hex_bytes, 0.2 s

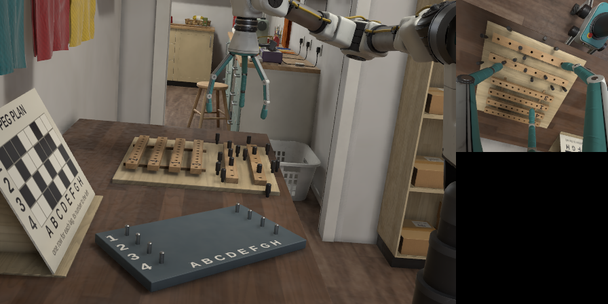R 53 288 1452, 0 100 0, -14 0 -99, 147, tips 0 -79 200, 69 40 200, -69 40 200. Base. Camera 453, 2 27 96, 100 -9 0

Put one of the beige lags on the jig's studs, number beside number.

78681184380E7EB8F54578008598017B17D580084F7D5800800800800
